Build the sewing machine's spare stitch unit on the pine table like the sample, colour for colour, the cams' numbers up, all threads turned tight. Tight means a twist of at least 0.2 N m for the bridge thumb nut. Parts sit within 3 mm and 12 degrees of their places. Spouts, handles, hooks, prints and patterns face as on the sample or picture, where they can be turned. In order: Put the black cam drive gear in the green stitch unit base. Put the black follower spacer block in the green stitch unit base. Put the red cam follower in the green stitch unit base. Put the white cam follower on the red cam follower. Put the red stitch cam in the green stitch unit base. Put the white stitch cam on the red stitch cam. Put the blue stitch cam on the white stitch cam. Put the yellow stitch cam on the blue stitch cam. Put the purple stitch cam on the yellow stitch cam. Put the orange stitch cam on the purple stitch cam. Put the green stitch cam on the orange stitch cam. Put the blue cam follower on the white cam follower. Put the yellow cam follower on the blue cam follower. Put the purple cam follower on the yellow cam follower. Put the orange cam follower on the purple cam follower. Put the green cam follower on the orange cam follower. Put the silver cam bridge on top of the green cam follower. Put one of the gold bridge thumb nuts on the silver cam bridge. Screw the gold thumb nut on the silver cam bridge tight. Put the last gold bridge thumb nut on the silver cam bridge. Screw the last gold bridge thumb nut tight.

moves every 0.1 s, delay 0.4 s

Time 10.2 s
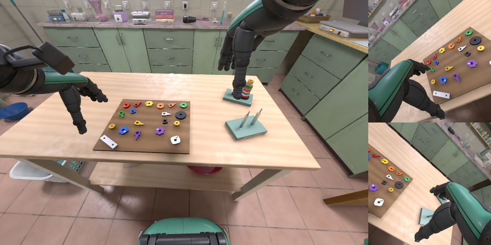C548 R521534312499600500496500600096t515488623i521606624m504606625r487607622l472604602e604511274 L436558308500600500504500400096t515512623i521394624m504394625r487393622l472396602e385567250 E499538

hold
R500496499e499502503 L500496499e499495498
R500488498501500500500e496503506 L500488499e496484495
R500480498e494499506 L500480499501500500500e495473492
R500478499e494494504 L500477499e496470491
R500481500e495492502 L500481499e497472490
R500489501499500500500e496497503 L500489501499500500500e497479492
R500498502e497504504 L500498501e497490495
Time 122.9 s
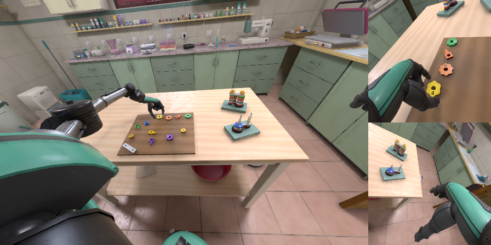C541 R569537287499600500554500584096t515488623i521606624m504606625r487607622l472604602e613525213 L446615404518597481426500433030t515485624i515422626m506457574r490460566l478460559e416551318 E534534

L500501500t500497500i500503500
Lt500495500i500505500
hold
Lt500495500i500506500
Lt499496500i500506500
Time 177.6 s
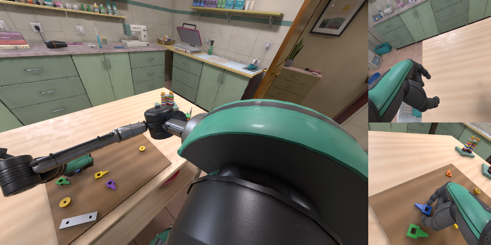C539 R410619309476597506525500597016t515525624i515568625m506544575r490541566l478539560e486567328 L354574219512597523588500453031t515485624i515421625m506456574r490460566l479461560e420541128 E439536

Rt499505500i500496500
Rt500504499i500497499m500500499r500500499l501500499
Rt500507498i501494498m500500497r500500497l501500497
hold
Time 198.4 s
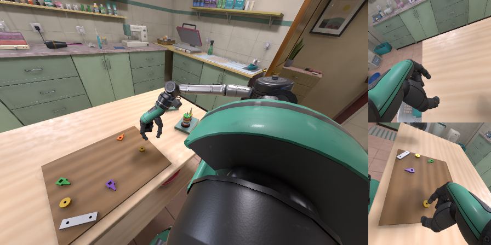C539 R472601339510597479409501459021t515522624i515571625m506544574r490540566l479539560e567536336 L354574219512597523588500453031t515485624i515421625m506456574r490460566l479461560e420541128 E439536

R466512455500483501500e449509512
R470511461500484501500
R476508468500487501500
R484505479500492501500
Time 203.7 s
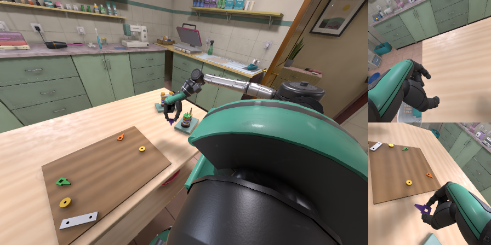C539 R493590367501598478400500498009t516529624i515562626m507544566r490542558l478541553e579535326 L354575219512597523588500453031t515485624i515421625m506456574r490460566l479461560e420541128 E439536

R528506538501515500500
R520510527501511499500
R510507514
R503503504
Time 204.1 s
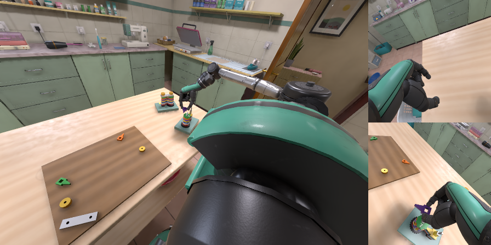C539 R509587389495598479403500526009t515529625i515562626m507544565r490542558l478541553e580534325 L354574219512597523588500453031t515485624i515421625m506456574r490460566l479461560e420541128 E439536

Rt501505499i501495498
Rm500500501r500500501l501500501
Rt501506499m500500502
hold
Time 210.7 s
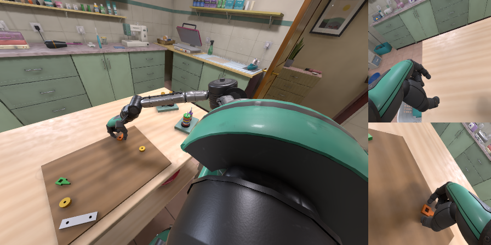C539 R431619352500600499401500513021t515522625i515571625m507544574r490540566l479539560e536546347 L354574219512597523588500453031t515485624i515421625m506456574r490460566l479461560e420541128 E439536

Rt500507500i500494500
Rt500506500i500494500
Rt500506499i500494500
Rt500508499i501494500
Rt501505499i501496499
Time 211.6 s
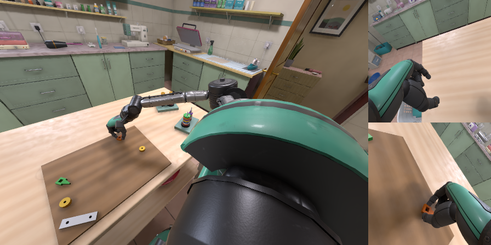C539 R431619352500600499401500513009t515530625i515564626m507544574r490540566l479539560e536546347 L354574219512597523588500453031t515485624i515421625m506456574r490460566l479461560e420541128 E439536

Rm500500497r500500497l501500497
hold
Rm500500497r500501498
R501500500500499500500m500500497r499501498l500501499
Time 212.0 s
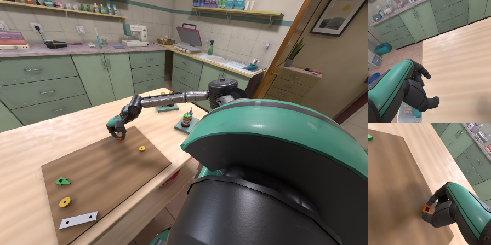C539 R431619352500600499401500513008t515531625i515564626m507543572r490540563l479539558e536546347 L354574219512597523588500453031t515485624i515421625m506456574r490460566l479461560e420541128 E439536

R501493500500495500500
R500486500500491500500
R500486501500486500500m500501499r500501499l500501499
R501492500500480500500
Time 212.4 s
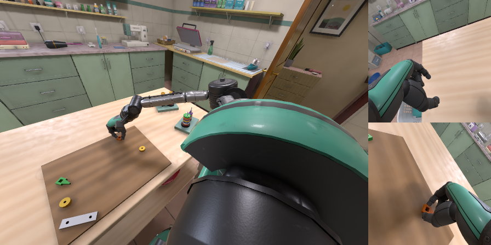C539 R431619352500600499401500512007t515531625i515564626m507544568r491540560l480539555e536546347 L354574219512597523588500453031t515485624i515421625m506456574r490460566l479461560e420541128 E439536

R500497500500476500500
R500500500500475500500
R500500500500474500500
R500499500500474500500
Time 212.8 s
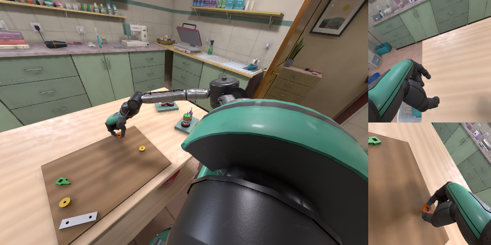C539 R431615352500600499400500500008t515532625i515564626m507544566r490541559l479540554e536545347 L354574219512597523588500453031t515485624i515421625m506456574r490460566l479461560e420541128 E439536

R501500500500475500500
R501502500500477500500
R500507500500481500500
R500510500500485500500e485503499
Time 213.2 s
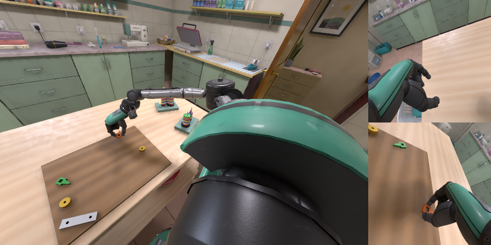C539 R431614352500600499407500464008t515532625i515564626m507545565r490542558l479541553e532547347 L354574219512597523588500453031t515485624i515421625m506456574r490460566l479461560e420541128 E439536

R501510500500492500500
R500506500t500506498i501493498
R500504500t500502499i500498499
Rt500499500i500501500
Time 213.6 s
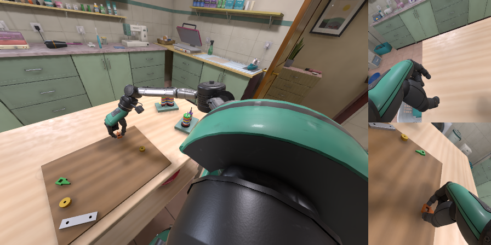C539 R431615352500600499424500435008t515532625i515564626m507545565r490542558l479541553e525550347 L354574219512597523588500453031t515485624i515421625m506456574r490460566l479461560e420541128 E439536

Rt500499500i500502500
Rt500498500i500502500
Rt500498500i499502500
Rt500494500i499505500m500500501r500500501l500500501
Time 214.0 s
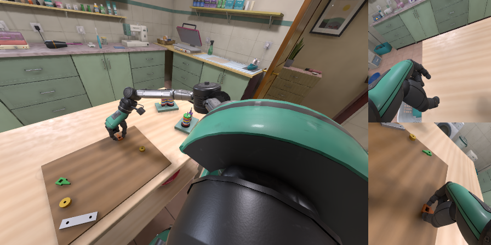C539 R431619352500600499428499430009t515531625i515564626m507545565r490542558l479541553e523550346 L354574219512597523588500453031t515485624i515421625m506456574r490460566l479461560e420541128 E439536

Rt500493500i500505500m500501503r500500502l500500502
Rt500495499i500503499m499499506l500500503
Rm499499506r500500502l500500503
Rr500500502
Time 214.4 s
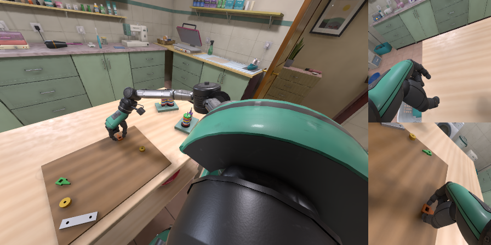C539 R431619352500600499428500430012t515529625i515567626m507545565r490542558l479541553e523550346 L354574219512597523588500453031t515485624i515421625m506456574r490460566l479461560e420541128 E439536

Ri500499500m500500502l500500502
Rm500500502r500500502
Rt500501500r500500502
Rr500500502
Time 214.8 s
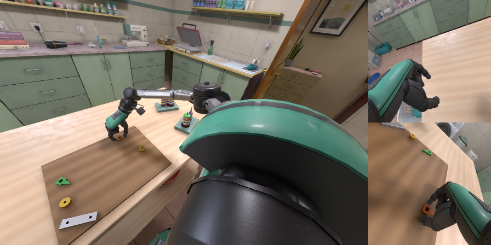C539 R431619352500600499428500430020t515523625i515571625m506544571r490542561l478540556e523550346 L354574219512597523588500453031t515485624i515421625m506456574r490460566l479461560e420541128 E439536

Rm500500501r500500502l501499501
hold
R501498500r500499501
R501488500500503500500r500499501l500499501
R500479500500509500500t500499500i500501500
R500482499499517500500
R500491499499524499500
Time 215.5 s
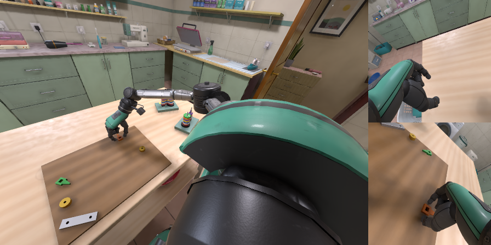C539 R431619352500600499428500430018t515524624i515571625m506543574r490541565l479540559e523550346 L354574219512597523588500453031t515485624i515421625m506456574r490460566l479461560e420541128 E439536

R500498499499529499500
R500499499499530500500
R500499499498530500500
R500500499498531500500
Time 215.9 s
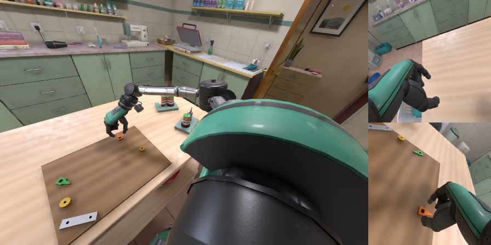C539 R431612352501600499417500444020t515523624i515572625m506543574r490540566l478539560e527548347 L354574219512597523588500453031t515485624i515421625m506456574r490460566l479461560e420541128 E439536

R500500499498531500500
R500499499498531500500
R500499499499531500500
R500500499499531500500e501498500
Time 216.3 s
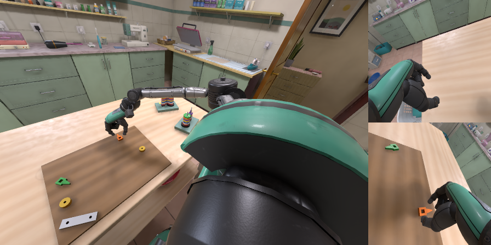C539 R431612352501600496401500485020t515523624i515572625m506543574r490540566l478539560e535545347 L354574219512597523588500453031t515485624i515421625m506456574r490460566l479461560e420541128 E439536

R500500499499531501500
R500499499499531501500
R500500499499531501500
R500499499499531501500
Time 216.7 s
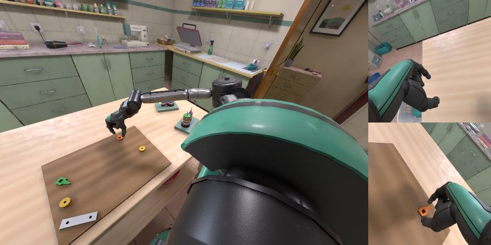C539 R431612351499600494405501530020t515523624i515572625m506543574r490540566l478539560e538544347 L354574219512597523588500453031t515485624i515421625m506456574r490460566l479461560e420541128 E439536

R500499499499531501500e483502502
R500499499499531501500
R500500498499531501500
R500500498500530501500
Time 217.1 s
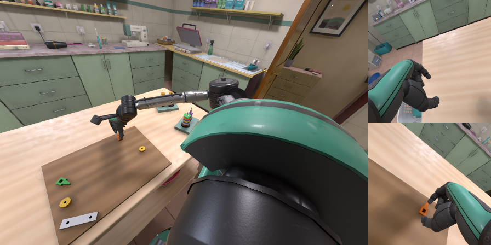C539 R431612351495600494428500569020t515523624i515572625m506543574r490540566l478539560e536545347 L354574219512597523588500453031t515485624i515421625m506456574r490460566l479461560e420541128 E439536

R500500498500530501500
R500500498500531501500
R500500498500531501500
R500499498500530502500e474504496
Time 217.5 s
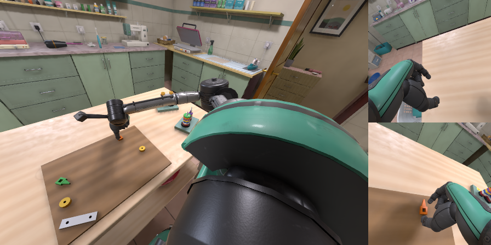C539 R431612350491599496466501594020t515523624i515572625m506543574r490540566l478539560e528547347 L354574219512597523588500453031t515485624i515421625m506456574r490460566l479461560e420541128 E439536

R500500498500530501500
R500499498501530501500
R500500498501529501500
R500500498501528501500
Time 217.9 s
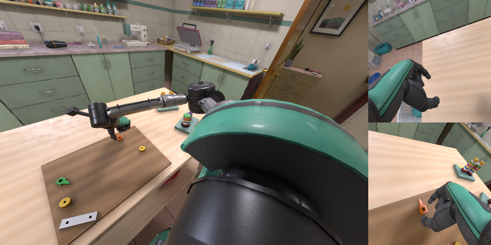C539 R431612349488599501511501599020t515523624i515572625m506543574r490540566l478539560e518550346 L354574219512597523588500453031t515485624i515421625m506456574r490460566l479461560e420541128 E439536

R500500498501524501500
R500500499501518501500
R500499500500509500500
R500500500500503500500
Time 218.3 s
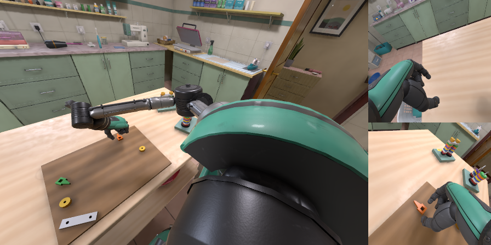C539 R431612349488599507552500585020t515523624i515572625m506543574r490540566l478539560e507553343 L354574219512597523588500453031t515485624i515421625m506456574r490460566l479461560e420541128 E439536

hold
hold
R500505505500500500500
R500512510500501500500e499500500
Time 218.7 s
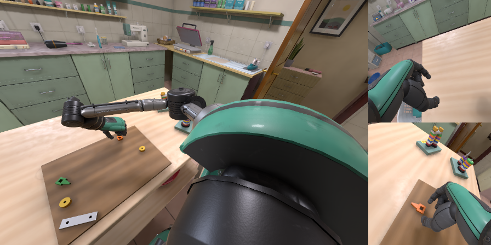C539 R431612349489599510569500572020t515523624i515572625m506543574r490540566l478539560e501555341 L354574219512597523588500453031t515485624i515421625m506456574r490460566l479461560e420541128 E439536

R500515508
R500514504
R501510501
R501506501
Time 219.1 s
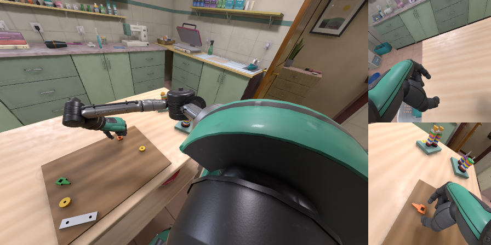C539 R431613350489599511570500572020t515523624i515572625m506543574r490540566l478539560e501556341 L354574219512597523588500453031t515485624i515421625m506456574r490460566l479461560e420541128 E439536

R500502500
hold
Rt500503500i500497500
R500500500t500505500i500495500
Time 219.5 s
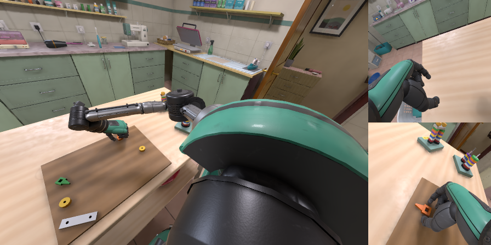C539 R431619352489599511570500571020t515523624i515572625m506543574r490540566l478539560e501557340 L354574219512597523588500453031t515485624i515421625m506456574r490460566l479461560e420541128 E439536

Ri500495500
Rt500504500i500495500
Rt500504500i500495500
Rt500504500i500495500
Rt500504500i500494500
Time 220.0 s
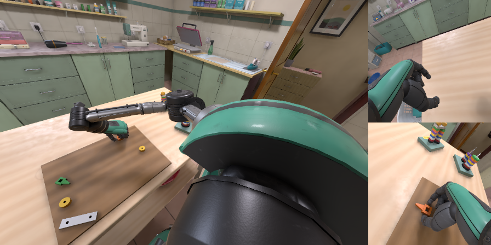C539 R431619352489599511570500571017t515525624i515570625m506543574r490540566l478539560e501557340 L354574219512597523588500453031t515485624i515421625m506456574r490460566l479461560e420541128 E439536

Rt500501500i500498500
Rt501505498i501494498m500500499r500500499l501501498
Rt501507498i501494498m500500497r500500497l501500497
Rt500509498i501492498l501500497
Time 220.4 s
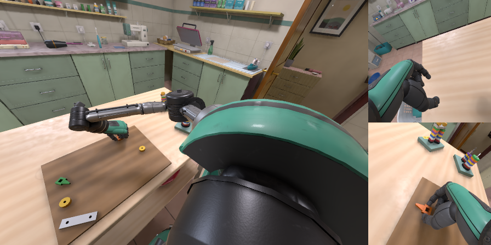C539 R431619352489599511570500571010t515529625i515564626m506543574r490540566l478539560e501557340 L354574219512597523588500453031t515485624i515421625m506456574r490460566l479461560e420541128 E439536

Rm500500497r500500497l500500497
Rm500500497r500500497
Rm500500497r500500497l500500498
Rt501508498m500500497l500501498
R501498500
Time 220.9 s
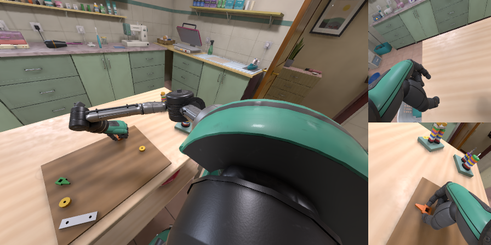C539 R431619352489599511570500571009t515529624i515562626m506544572r490540563l479539557e501557340 L354574219512597523588500453031t515485624i515421625m506456574r490460566l479461560e420541128 E439536

R503486501500499500500m500500497r500501498
R508474505500495500500
R522473513500486500500
R537478521500478500500
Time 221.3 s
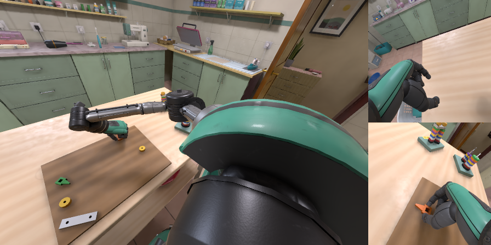C539 R431619352489599511570500571009t515530624i515562626m506544568r490540560l479539555e501557340 L354574219512597523588500453031t515485624i515421625m506456574r490460566l479461560e420541128 E439536

R546480525499473500500
R549481526499470500500
R549481526500470500500
R549482526500470500500
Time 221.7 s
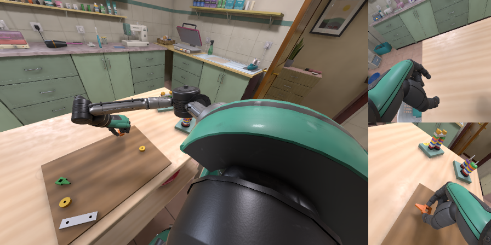C539 R436611354488599510563500578009t515530624i515562626m507544566r490541559l479540554e509553344 L354574219512597523588500453031t515485624i515421625m506456574r490460566l479461560e420541128 E439536

R549481526500470500500
R550481527500470500500
R549481527500470500500e558479463
R548482527499470500500e549484462
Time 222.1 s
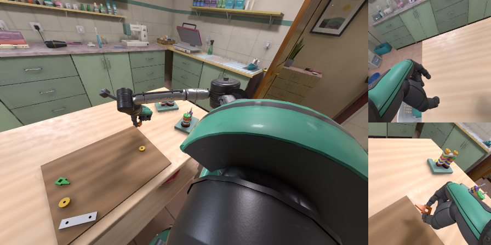C539 R455603366485599504525500597009t515530624i515562626m507544566r491541558l479540554e541544346 L354574219512597523588500453031t515485624i515421625m506456574r490460566l479461560e420541128 E439536

R547482526499471500500e537488466
R546483526500472500500e527492472
R544485526501472500500e517498481
R543490525500472500500e510505489
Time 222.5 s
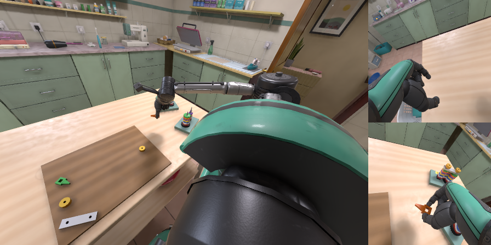C539 R475595377485599497481500598009t515530624i515562626m507544566r491541558l479540554e570533334 L354574219512597523588500453031t515485624i515421625m506456574r490460566l479461560e420541128 E439536

R543495524500472500500e503513498
R543498524500472500500
R537502521500475501500
R528508516500480501500
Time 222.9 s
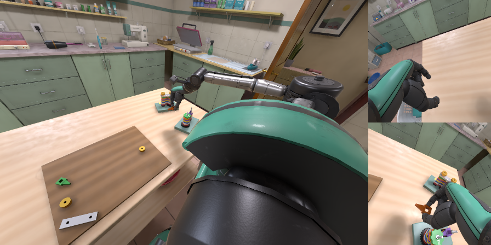C539 R495588388488599490443501582009t515530624i515562626m507544566r491541558l479540554e582530322 L354574219512597523588500453031t515485624i515421625m506456574r490460566l479461560e420541128 E439536

R517509509501487500500
R507504503
hold
hold
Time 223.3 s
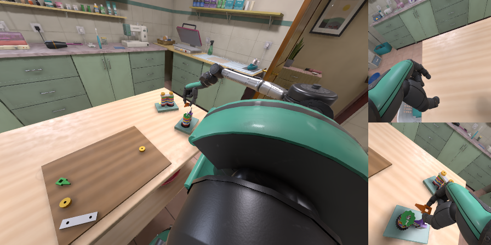C539 R512587399492599486416501554009t515530624i515562626m507544566r491541558l479540554e582535323 L354574219512597523588500453031t515485624i515421625m506456574r490460566l479461560e420541128 E439536

R500501500
R501503501500499500500
R501507501
R500513500
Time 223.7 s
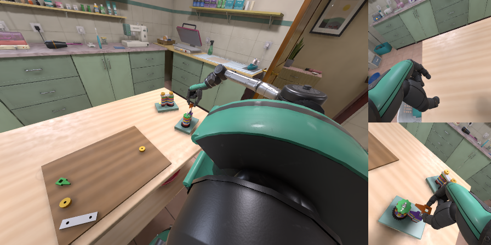C539 R517589401493599486410500544009t515530624i515562626m507544566r491541558l479540554e580537325 L354574219512597523588500453031t515485624i515421625m506456574r490460566l479461560e420541128 E439536

R500517499
R500515499
R500512500
R500511500
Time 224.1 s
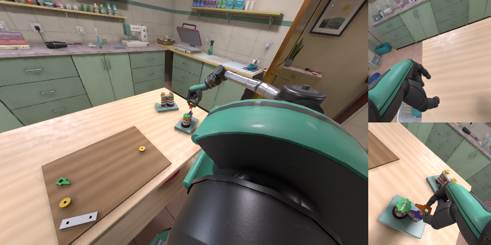C539 R517591401493599486410500543009t515530624i515562626m507544566r491541558l479540554e580537325 L354574219512597523588500453031t515485624i515421625m506456574r490460566l479461560e420541128 E439536

R500512500
R500512500
R500507501t500506499i501495499r499501500l500501499
Rt500502500i500498500r500501500l500500499
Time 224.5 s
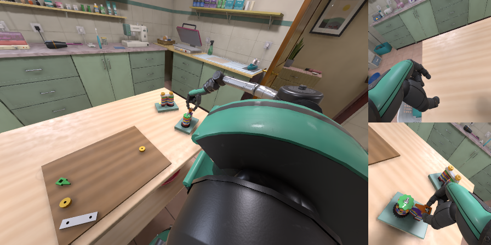C539 R517597401493599486410500543009t515530624i515562626m507544566r491541558l479540554e579538326 L354574219512597523588500453031t515485624i515421625m506456574r490460566l479461560e420541128 E439536

Rt500500499i500501500r500499500l500500501
R500500500t500499500i499502500r500499500l500499501
Rt500499500
Rt500498500i499503500
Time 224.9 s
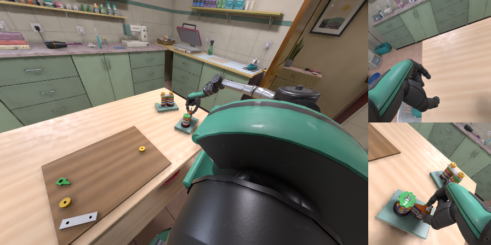C539 R517601401493599486410500543009t515529625i515562626m507544566r490541558l478541553e579538326 L354574219512597523588500453031t515485624i515421625m506456574r490460566l479461560e420541128 E439536

Rt500495500i500507500m500500501r500500501
Rm500500502r500500503l501499502
Rt500498500r500500504l501499503
Rm500498504r500500504l501499503
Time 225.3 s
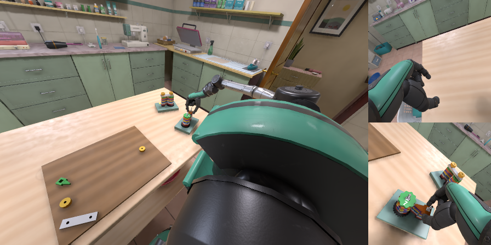C539 R517602401493599486410500543012t515527625i515564626m507544566r490541559l478540554e579538326 L354574219512597523588500453031t515485624i515421625m506456574r490460566l479461560e420541128 E439536

Rt500501500m500498504r500501503
Ri500499499m500499504r500500502l500500502
Rr500500502
Rm500501502
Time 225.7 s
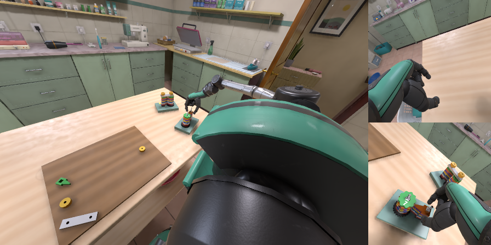C539 R517602401493599486410500543019t515523625i515570626m507544567r490540561l479539556e579538326 L354574219512597523588500453031t515485624i515421625m506456574r490460566l479461560e420541128 E439536

Rr500500502l500500501
R500497500m500501502
R500486500
R499474498500499500500
R490470491500495500500
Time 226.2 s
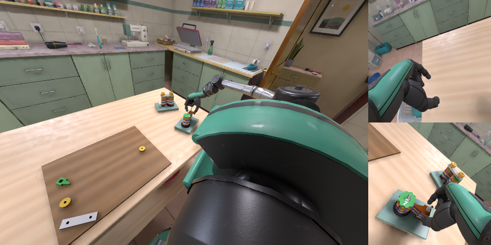C539 R517602401493599486410500543017t515524625i515570625m507542572r490541565l479539559e579538326 L354574219512597523588500453031t515485624i515421625m506456574r490460566l479461560e420541128 E439536

R478473482500490500500t500499500i500502500
R465484472501485499500
R457496464501481499500
R453504461500479500500t500499500
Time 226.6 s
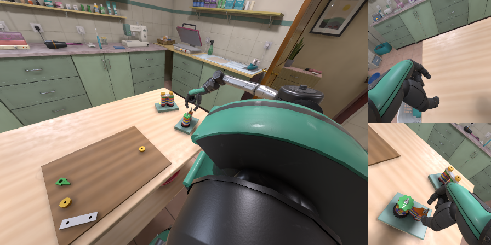C539 R517594401493599486409500542018t515524625i515570625m507543574r490541566l478539559e580537325 L354574219512597523588500453031t515485624i515421625m506456574r490460566l479461560e420541128 E439536

R453507461500479500500
R454509462500479500500
R454509462500479501500
R454510461500479501500
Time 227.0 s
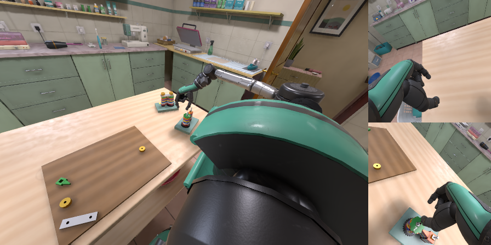C539 R502589387498599486402501520020t515523625i515572625m507543574r490541566l478539559e579536326 L354574219512597523588500453031t515485624i515421625m506456574r490460566l479461560e420541128 E439536

R454510461501480500500
R454510461501480500500
R454510462500480501500
R455510462500480501500
